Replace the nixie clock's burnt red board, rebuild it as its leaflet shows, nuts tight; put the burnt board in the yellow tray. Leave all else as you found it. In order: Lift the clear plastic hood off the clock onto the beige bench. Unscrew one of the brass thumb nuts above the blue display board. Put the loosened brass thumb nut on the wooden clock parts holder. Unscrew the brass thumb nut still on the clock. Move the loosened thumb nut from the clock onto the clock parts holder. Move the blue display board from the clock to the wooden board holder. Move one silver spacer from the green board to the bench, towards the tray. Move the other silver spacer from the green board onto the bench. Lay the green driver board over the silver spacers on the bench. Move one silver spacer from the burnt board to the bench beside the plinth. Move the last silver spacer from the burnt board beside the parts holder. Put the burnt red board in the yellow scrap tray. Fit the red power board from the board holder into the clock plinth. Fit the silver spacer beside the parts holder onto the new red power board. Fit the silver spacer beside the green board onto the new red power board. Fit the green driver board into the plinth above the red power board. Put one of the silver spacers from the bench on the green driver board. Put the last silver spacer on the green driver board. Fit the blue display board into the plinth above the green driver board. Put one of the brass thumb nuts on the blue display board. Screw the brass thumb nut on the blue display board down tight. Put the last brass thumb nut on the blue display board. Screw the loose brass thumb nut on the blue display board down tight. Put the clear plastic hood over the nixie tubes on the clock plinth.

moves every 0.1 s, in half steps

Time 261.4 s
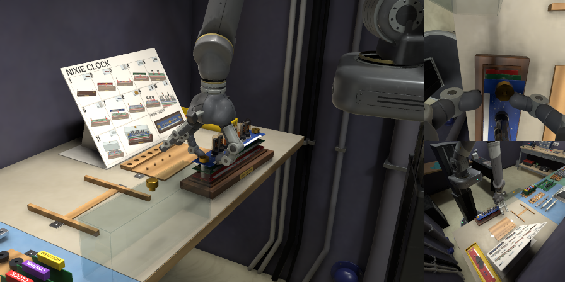C521 R505615508500600500417500555034t500472658i530625657m500529661r470624658e534452505

R489500529
R447500542m500494498
R458500517m500498499
R490500481m500501500
R492498461t500501500
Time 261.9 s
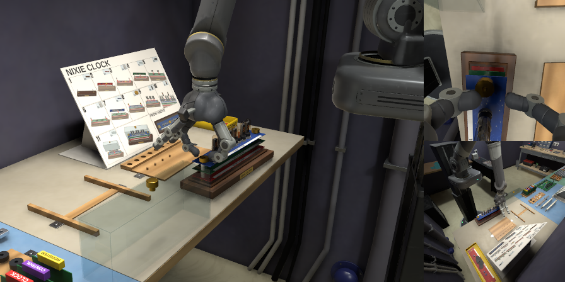C521 R499615511500600499417501555030t500471658i530625657m500524659r470624658e533453508

R478500459
R464502476
R463500490t500503499
R490498485t500504499
R522500480
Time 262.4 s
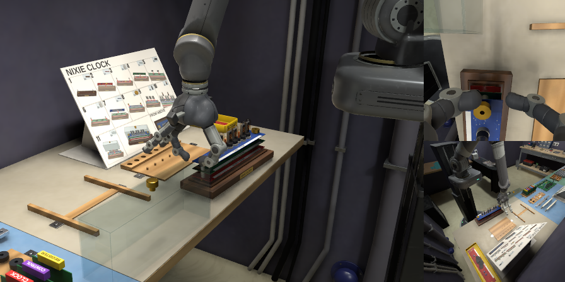C521 R494615505500600500417500556030t500471658i530625657m500525660r470624658e532454502

R536500500
R532500524t500501500
R517500524t500499500
hold
hold
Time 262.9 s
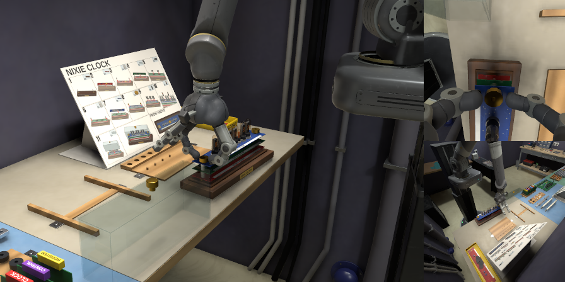C521 R500615508500600500417500556029t500472658i530625657m500525660r470624658e533453505

hold
R500500502500486500500
R500500502500470500500
R498502500500466500500
R498502500500466500500
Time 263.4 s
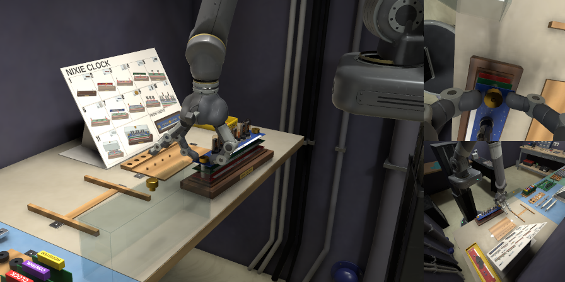C521 R500615508500600500407500537029t500472658i530625657m500525660r470624658e533453506

R500500500500466500500
R500500500500462500500t500504500m500496500
R500500498500436500500t500508500m500493500
R500500498500414500500t500503499i500498502m500496499r500500499
R500500500500436500500t500506497i500495505m500491495r500497503
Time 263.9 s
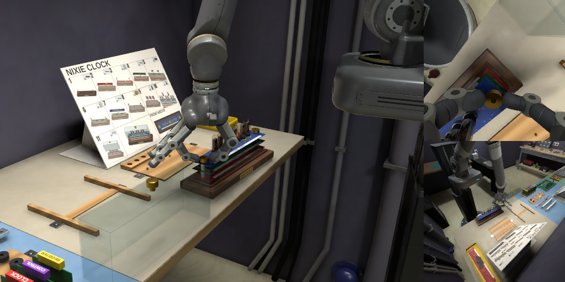C521 R500615507500600500402500480021t500476658i530624658m500520659r470622660e533453511

R498500502500472500500t500509495i500493506m500486492r500494505
Rt500510495i500492507m500485492r500492506
R500498500500510500500t500511495i500492506m500485493r500492506
R500498502500550500500t500512495i500492506m500485493r500492506
R498500502500588500500i500492506m500484493r500492505
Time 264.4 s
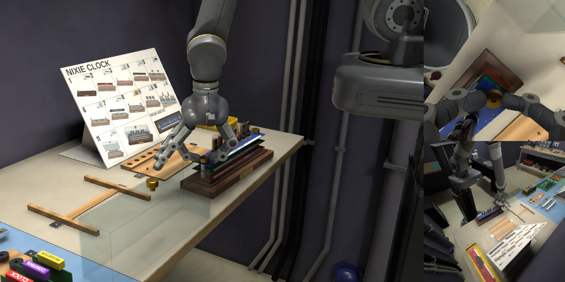C521 R500615507500600500400500499017t500478657i530612667m500518658r470611668e533453510

R498500502500606500500i500492505r500493504
R500500502500608500500i500495503
R500500502500606500500r500494503
R500500502500606500500i500496502m500483492r500493504
R502500502500606500500
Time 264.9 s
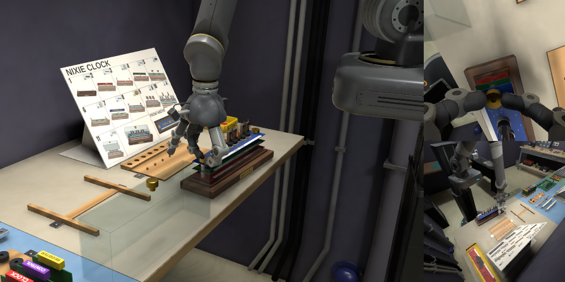C521 R500615508500600500441500581017t500478657i530605672m500518659r470601673e533453501

R502500502500598500500t500509496i500497501m500487494
R502500500500564500500t500503499i500501499m500495498r500502499e500500484
R502500500502518500500t500499500i500504498m500501500r500504498
R502500500500460500500t500498500m500502500
R500500500500412500500t500497500m500503500
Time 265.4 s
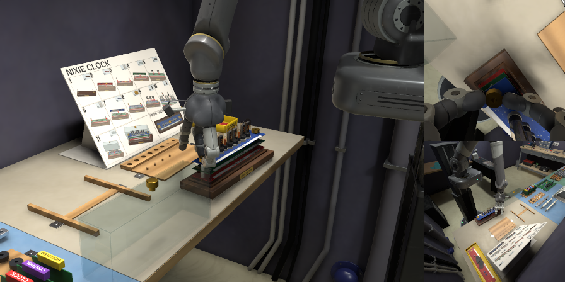C521 R500615508500600500473500596021t500476658i530606671m500520660r470602673e533453498

R498500500500394500500t500496500m500503500
R498500500500392500500t500496500i500509494m500504500r500511493
R500500500500394500500t500496500i500513491r500514491
R500500498500394500500t500506500i500517487m500496500r500520485
R500500498500394500500m500491500
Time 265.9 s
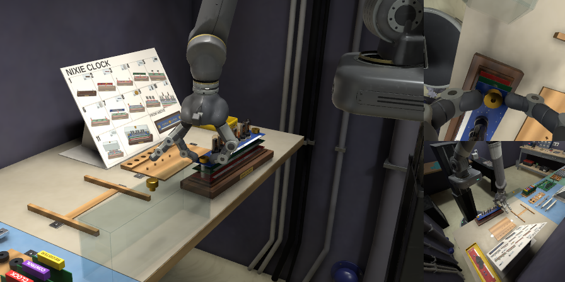C521 R500615507500600500401499514024t500474658i530621660m500522660r470620662e533453507

R500500498500402500500m500495500
R500500500500436500500t500499500i500502498m500499500
R498500502500472500500t500503498i500499501m500494497r500498501
Rt500508496i500495504m500487493r500493506
R500500500500510500500t500512494i500492506m500482490r500493506
